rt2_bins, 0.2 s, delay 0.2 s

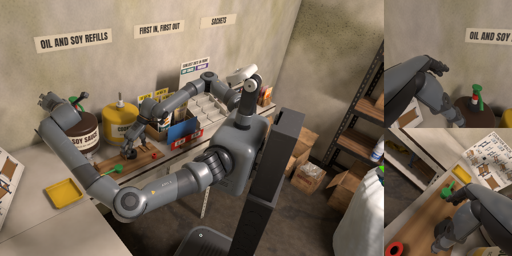R 512 58 77, 0 1 -100, 25 97 1, 94, tips 17 -10 123, 28 98 126, 6 102 125, -13 41 66. L 688 276 364, 37 -67 -65, -92 -17 -35, 96, tips 17 13 122, 29 -106 123, 6 -107 125, -18 -107 121. Base. Camera -117 908 957, 31 -76 -57, -89 -45 11

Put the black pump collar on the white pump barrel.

0 130 126 128 128 128 98 28 128 127 128 128 127 128 128 127 128 128 128 128 128 128 128 128 128 128 0 128 128 128 128 128 128 128 128 128 128 128 128 128 128 128
